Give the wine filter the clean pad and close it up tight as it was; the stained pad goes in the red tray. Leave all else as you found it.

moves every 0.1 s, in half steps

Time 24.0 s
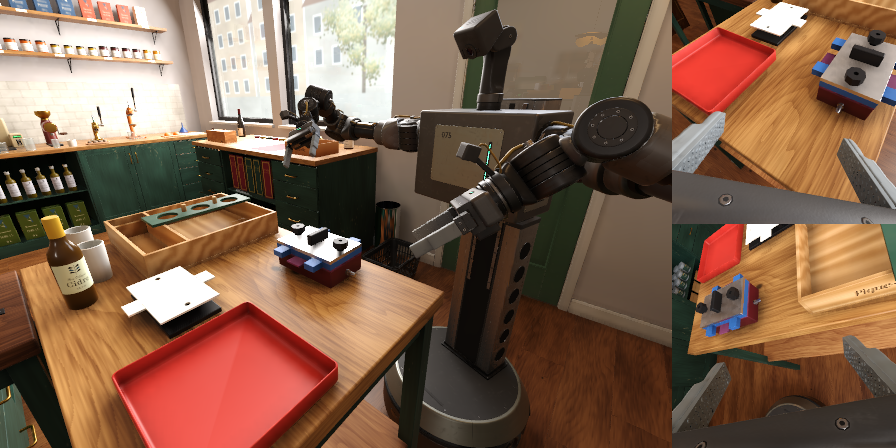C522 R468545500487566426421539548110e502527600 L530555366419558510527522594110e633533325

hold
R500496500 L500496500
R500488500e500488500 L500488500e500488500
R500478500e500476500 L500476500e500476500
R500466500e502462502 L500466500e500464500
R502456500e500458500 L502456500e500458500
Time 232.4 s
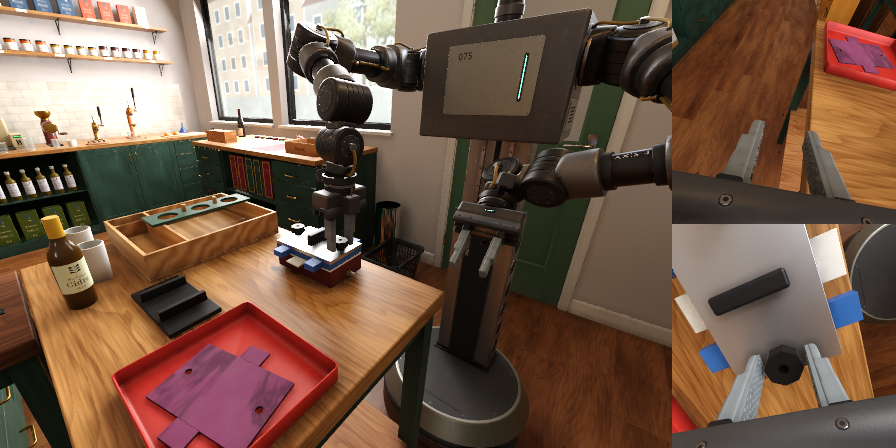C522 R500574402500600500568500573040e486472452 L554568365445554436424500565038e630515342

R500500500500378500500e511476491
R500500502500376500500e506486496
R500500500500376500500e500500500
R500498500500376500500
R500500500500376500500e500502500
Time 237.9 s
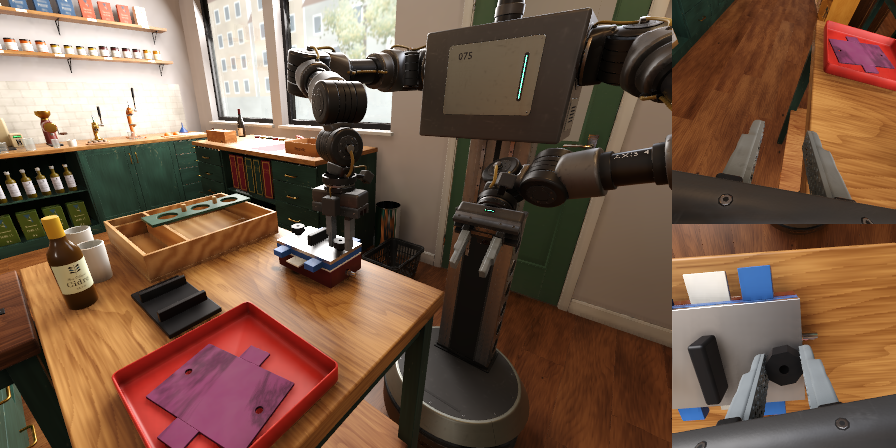C522 R500574402500600500583500445031e483484456 L554568365445554436424500565038e630514342

hold
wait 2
R500500500500500500510
R500500500500498500500
R500500500500490502500e504488494
R500500500502474502500 Le500502500
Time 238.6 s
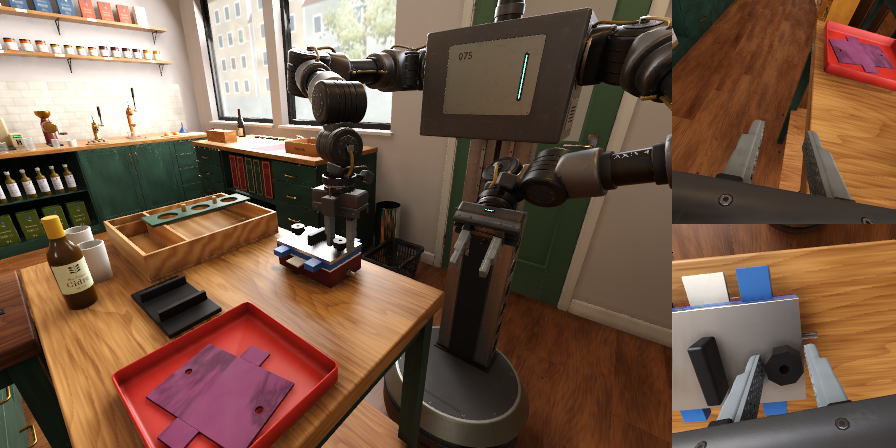C522 R500575402500600500584500446041e483483456 L554568365446554436424500565038e630514342

R500498500502438500500
R500500500500402498500
R500498500500382500500e504472494
R500500502500376500500
R500498500500378500500
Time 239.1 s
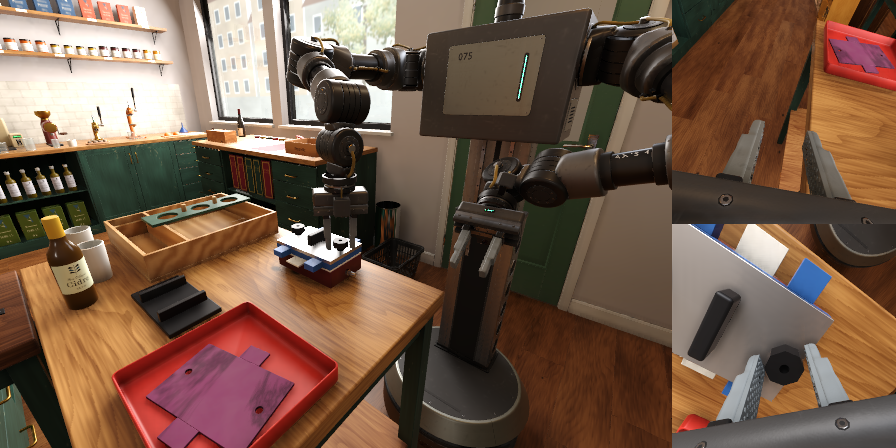C522 R500574402500600500598500519041e484478454 L554568365445554436424500565038e630514342

R500500502500376500500e509468491
R500500500500378500500
R500500500500376500500
R502498500500378500500
R500498500500378500500
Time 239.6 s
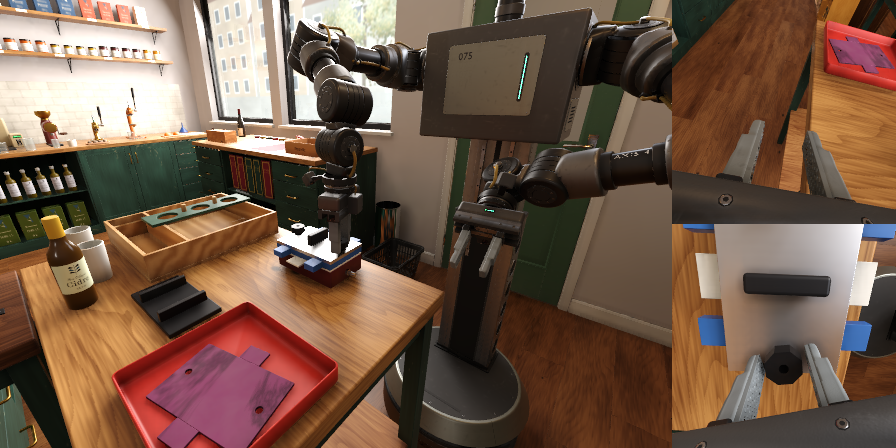C522 R500574402500600500533500594041e486471452 L554568365445554436424500565038e630514342

R500500502500376500500e508486493
R500500500500376500500e500498500
R500500500500376500500
R500500500500378500500e500502500
R500498500500378500500e498500502
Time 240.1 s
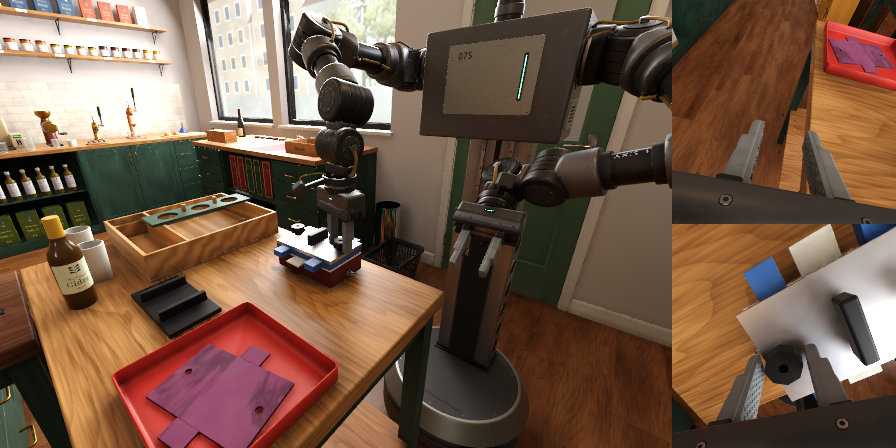C522 R500574402500600500435500576041e488469451 L554568365445554436424500565038e630514342

R500500502500378500500e498502502
R500500500500378500500e500500500
R500500500500376500500e500498500
R500500500500376500500e500500500
R500500500500376500500e500500500
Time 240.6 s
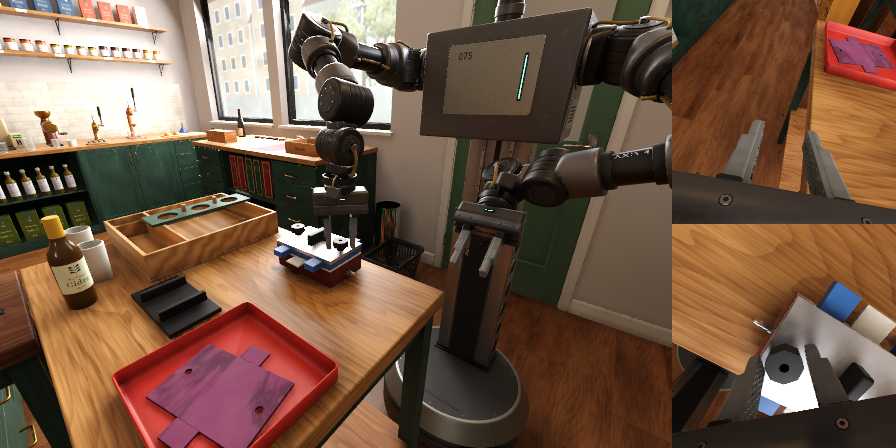C522 R500574402500600500401500483041e487469451 L554568365445554436424500565038e630514342

R500500500500378500500e500500500
R500498500500378500500e498498502
R500500500500378500500e500498500
R500500500500378500500e500500500
R500500500502376500500
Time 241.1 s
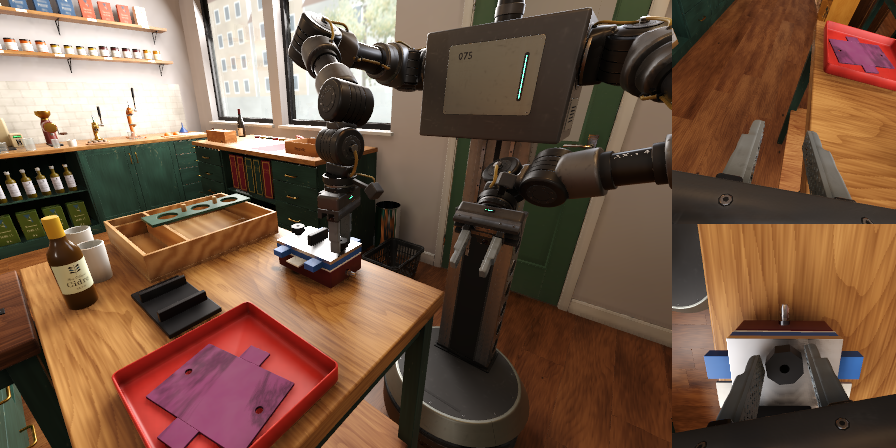C522 R500574402500600500464500407041e487469451 L554568365445554436424500565038e630514342

R500500500502384500500
R500498500500422500500
hold
hold
hold
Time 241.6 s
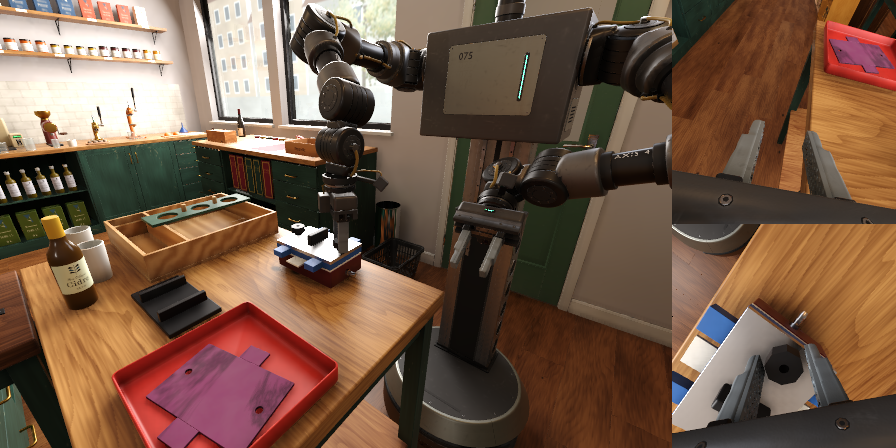C522 R500574402500600500519500402041e489466450 L554568365445554436424500565038e630514342

hold
hold
R502500500500500500460
R502500500500502500500
R500500500500510500500
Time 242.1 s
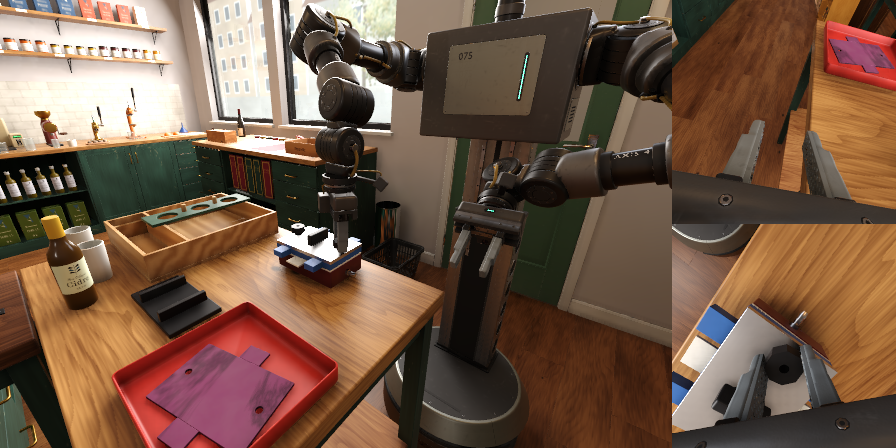C522 R500574402500600500518500402031e489466450 L554568365445554436424500565038e630514342

R500500502500528500500
R500500502500566500500
R500500502500602500500
R500500502500624500500
R500500502500632500500
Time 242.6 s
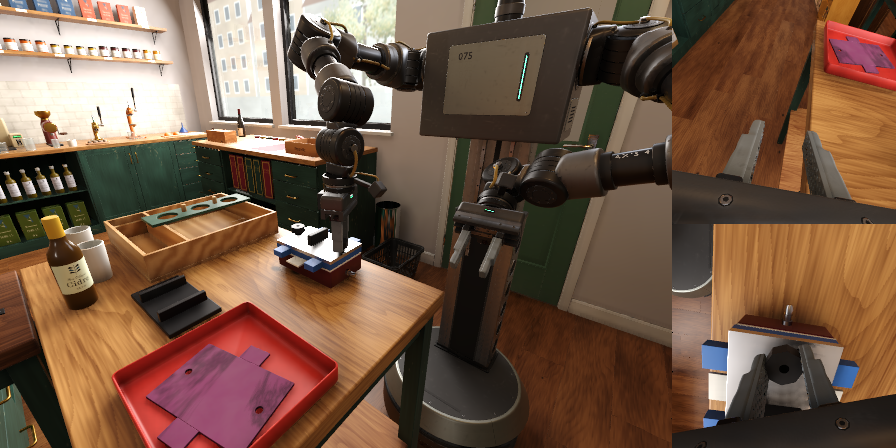C522 R500574402500600500458500409031e487471452 L554568365445554436424500565038e630514342

R500500502500630500500
R500500502500630500500
R500500502500632500500
R500500502500632500500
R500500502500630500500
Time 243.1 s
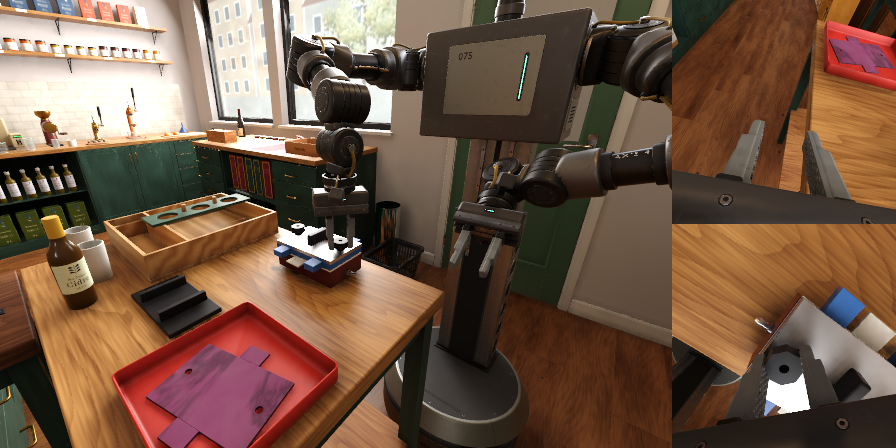C522 R500574402500600500400500496031e484479454 L554568365445554436424500565038e630514342

R500500502500630500500e496510502
R500500502500630500500
R500500502500624500500e500494500
R500500502500598500500
R500500502500566502500
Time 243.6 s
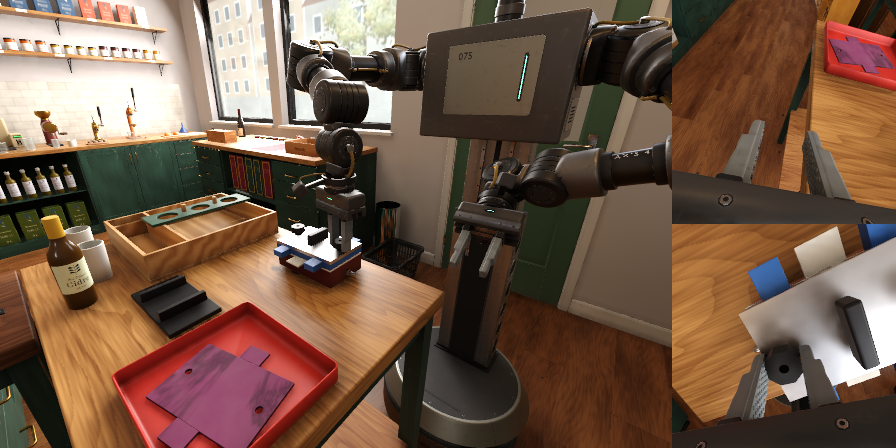C522 R500574402500600500440500580031e484480455 L554568365445554436424500565038e630514342

R500500502500546502500
R502500502500540502500e502496496
R502500502500540502500e504486494
R502500502500540500500
R502500502500540500500
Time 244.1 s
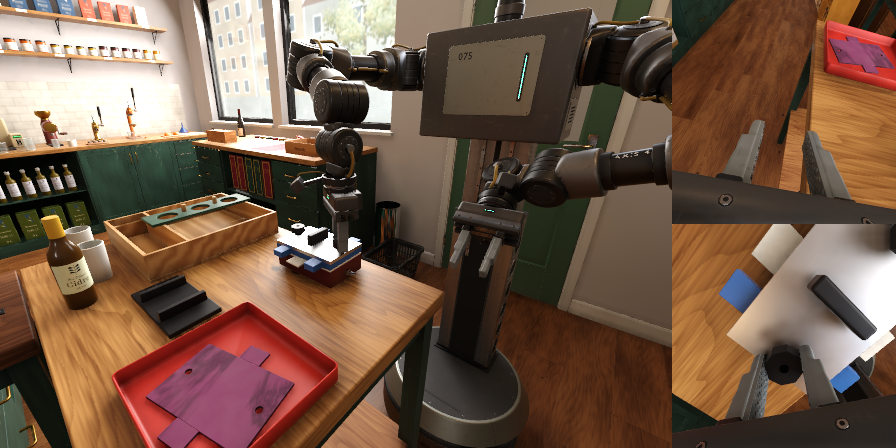C522 R500575402500600500479500598031e484480455 L554568365446554436424500565038e630514342

R502500502500540500500
R502500502500540500500
R502500502500540500500e500498498
R502500502500540500500e502486496
R502500502500540500500
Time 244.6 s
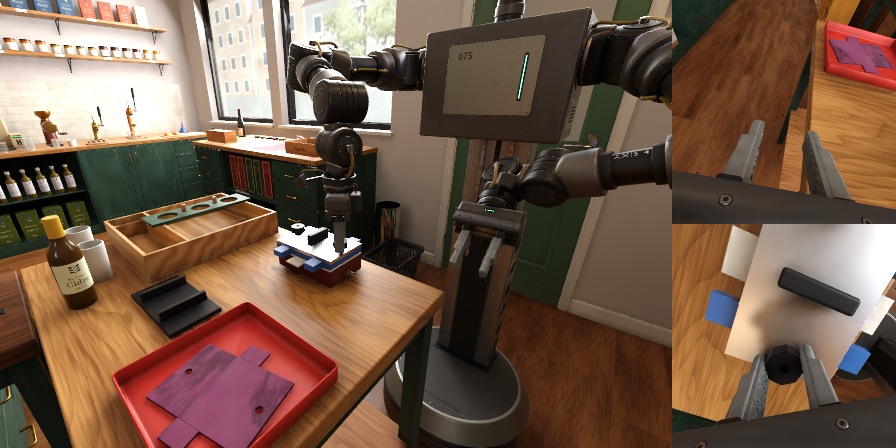C522 R500575402500600500509500600031e484480455 L554568365445554436424500565038e630514342

R502500502500542502500
R502500502500540502500
R502500502500532502500
R502500502500522502500
R502500502500516500500
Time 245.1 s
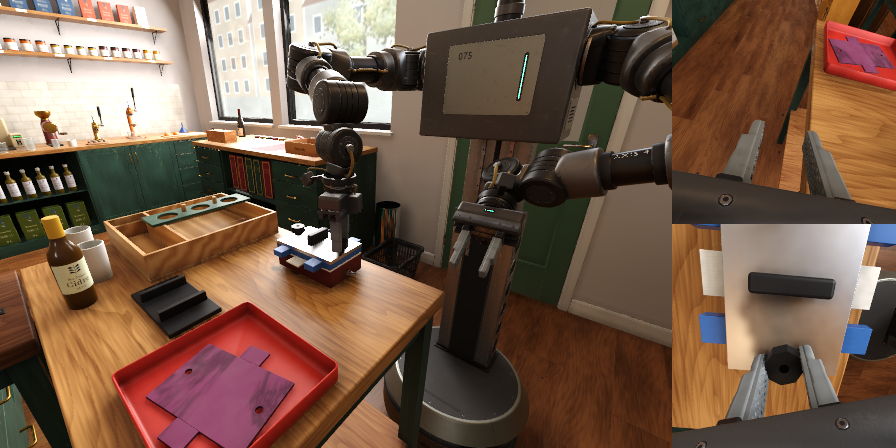C522 R500575402500600500540500592031e483482455 L554568365445554436424500565038e630514342

R502498502500496500500
hold
hold
hold
hold
R500498502500500500500
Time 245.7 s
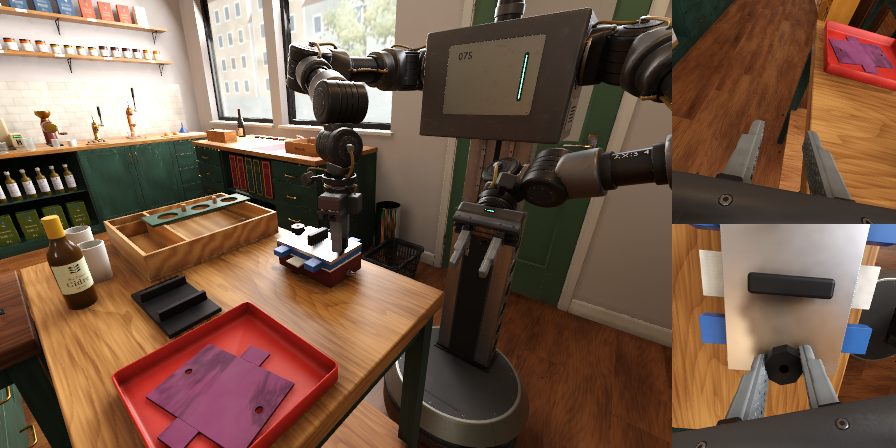C522 R500575402500600500539500592031e483482455 L554568365446554436424500565038e630514342

hold
hold
hold
R500498502500500500529
hold
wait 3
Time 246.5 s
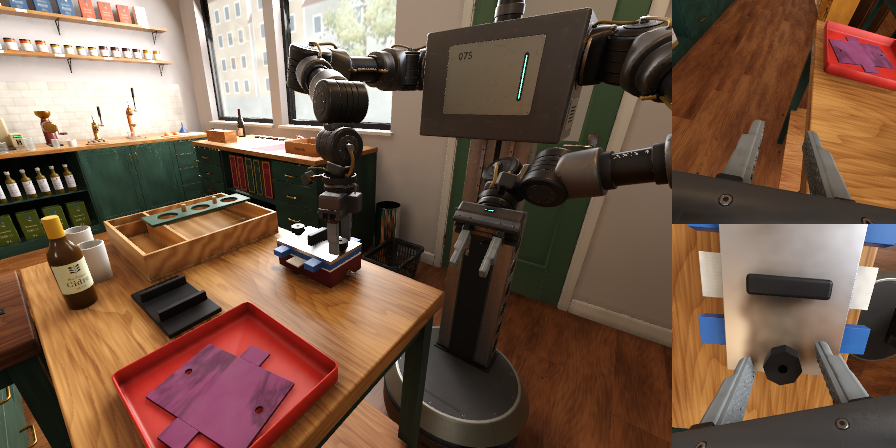C522 R500574402500600500539500592060e483481455 L554568365445554436424500565038e630514342

hold
R502498498
R502482500500498500500e500476498
R500460500498496500500e500454502
R488440505492486507500e487438519
R479432512485472515500
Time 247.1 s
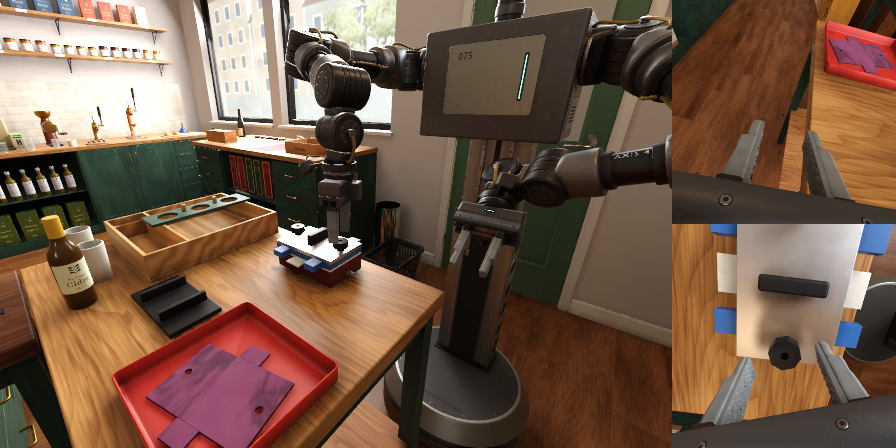C522 R499566402498600497533504594060e483474456 L554568365445554436424500565038e630514342

R463436521478456526500
R456444525474446534500
R450450528475442540500
R452454525477442544500
R452458525479442548500e469482566
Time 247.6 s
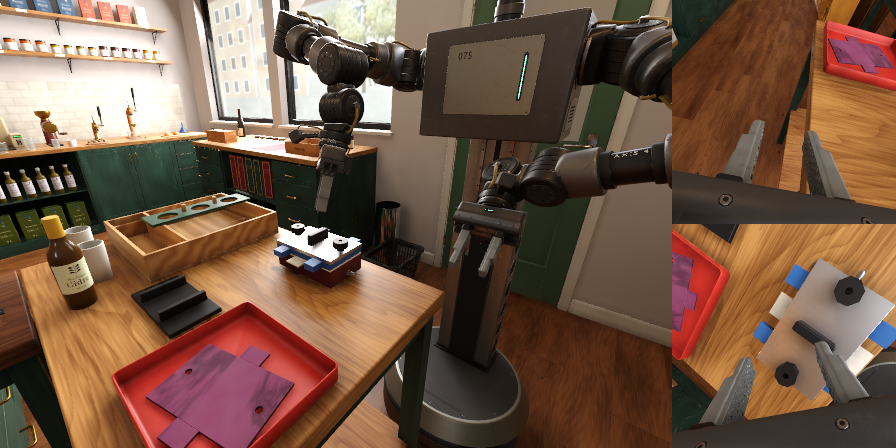C522 R488553408474592471484526595060e474463471 L554568365445554436424500565038e630514342

R452462525482444551500
R452462525486448555500
R452462525488450557500
R454464527490454559500
R454468527492458561500
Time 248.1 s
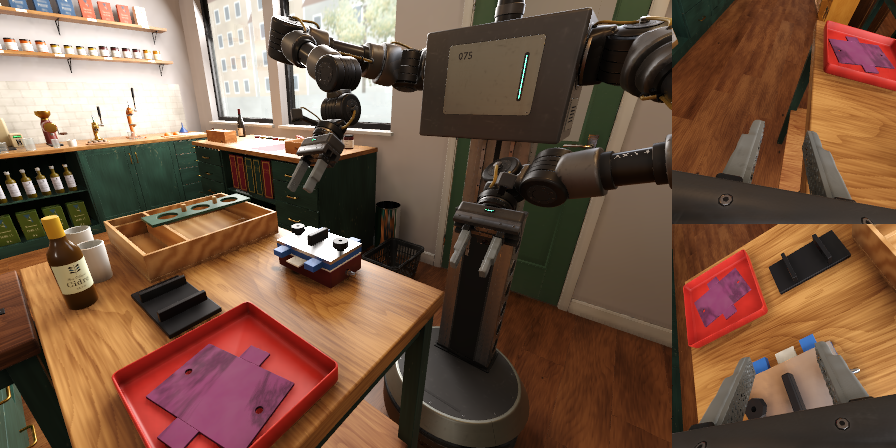C522 R476544414454570446435515575060e468462486 L554568365445554436424500565038e630514342

R463474523494468553500
R473480516497478538500
R485488509497488520500
hold
hold
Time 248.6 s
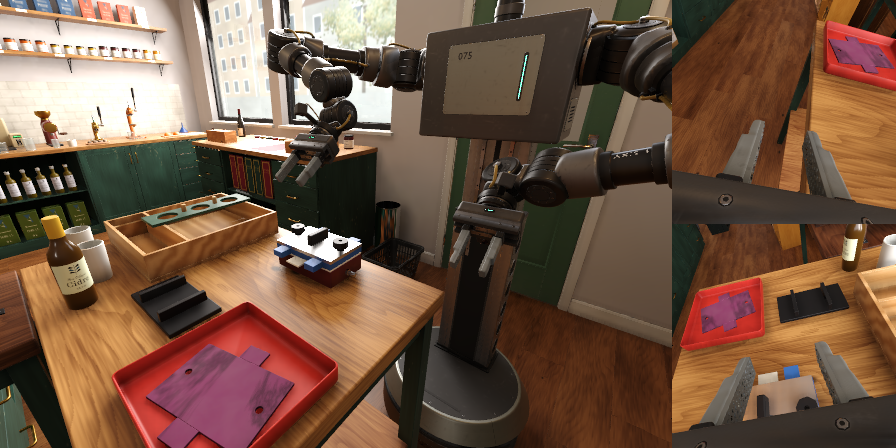C522 R471541417447557437424501565060e464467497 L554568365445554436424500565038e630514342

R502500498500500500500
hold
hold
hold
hold
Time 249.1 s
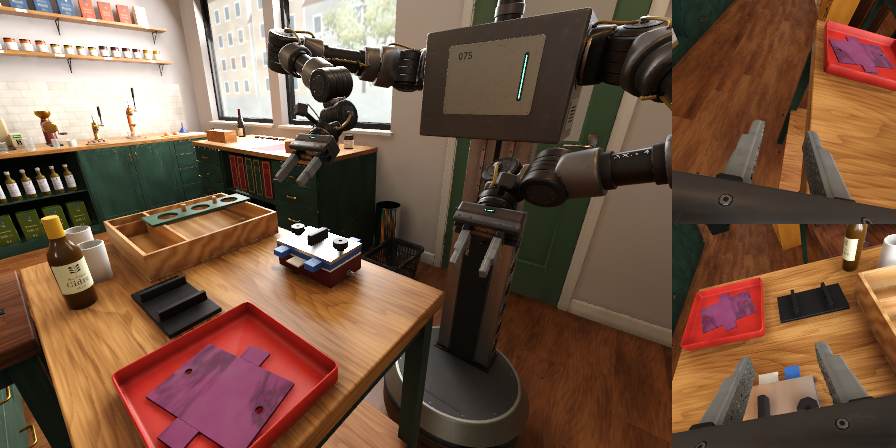C522 R471541417447557437424501565060e464467497 L554568365445554436424500565038e630514342

hold
hold
hold
hold
hold
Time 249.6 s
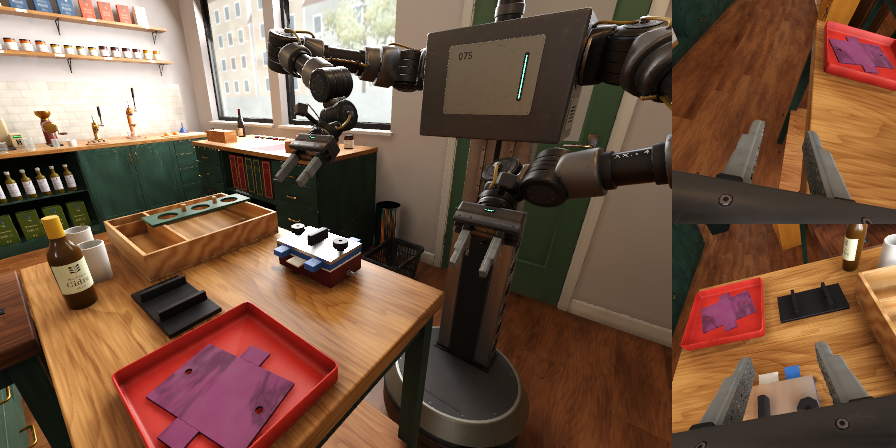C522 R472541417447557437424501565060e464467496 L554568365445554436424500565038e630514342

done
